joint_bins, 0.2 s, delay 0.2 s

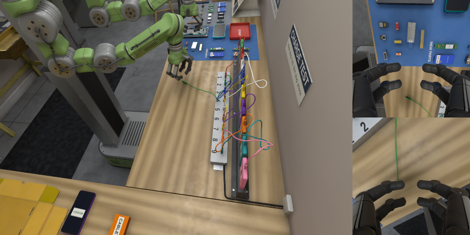R joints -19 -6 76 42 121 145 -98, 513 -51 108, 2 -1 -100, -52 -85 0, 21, tips 19 -19 131, 18 18 131, -18 18 131, -18 -18 131. L joints 8 -7 88 35 113 156 -75, 520 263 156, 0 0 -100, 100 0 0, 37, tips 18 27 130, 18 -26 130, -18 -26 131, -18 26 130. Torso joints 682. Base. Camera 718 -789 756, -22 58 -78, 97 18 -14

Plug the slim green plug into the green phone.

129 128 128 128 128 128 127 41 128 128 128 128 128 128 128 128 128 128 128 128 127 128 128 128 127 128 128 74 128 128 128 128 128 128 128 128 128 128 128 128 128 127 144 128
